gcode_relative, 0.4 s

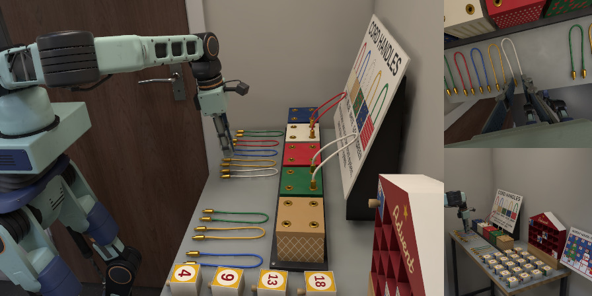R 508 126 90, 13 5 -99, 8 -100 -4, 21. Base. Camera 725 -816 584, -22 86 -45, 98 19 -11

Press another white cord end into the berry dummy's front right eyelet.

G91 G1 X-15.9 Y-9.4 Z-15.6 A-2.3 B8.7 C1.1 S20.5
